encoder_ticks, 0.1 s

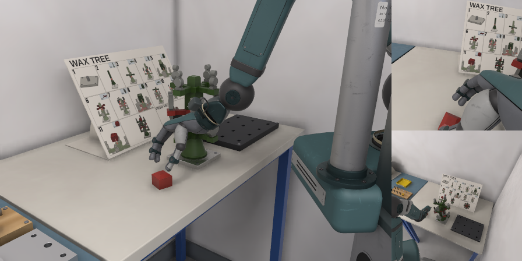R joints -68 26 134 -27 46, 213 479 865, -29 45 -85, 84 55 0, 51, tips 15 14 124, 21 80 126, 4 80 125. Torso joints 580. Base. Camera -572 439 1220, 94 -5 -34, -5 -100 1
1271,2340,3575,1736,2574,51,15,14,124,21,80,126,4,80,125,580,0,0,2048

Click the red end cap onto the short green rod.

1271,2353,3574,1724,2573,51,15,14,124,21,80,126,4,80,125,580,0,0,2048
